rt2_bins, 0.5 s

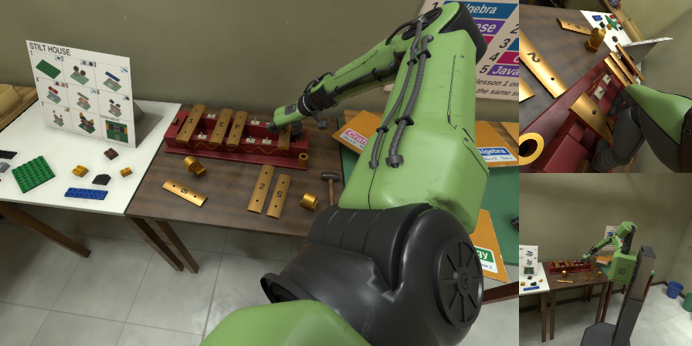R 453 -539 75, 13 -22 -97, 80 60 -3, 27, tips 16 18 107, 16 76 108, 6 44 74, -10 40 66. Base. Head -46 53. Camera 102 -54 636, 42 -43 -80, -72 -70 0

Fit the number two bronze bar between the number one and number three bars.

0 128 128 164 128 128 128 184 128 128 128 128 128 128 128 128 128 128 128 128 128 128 128 128 128
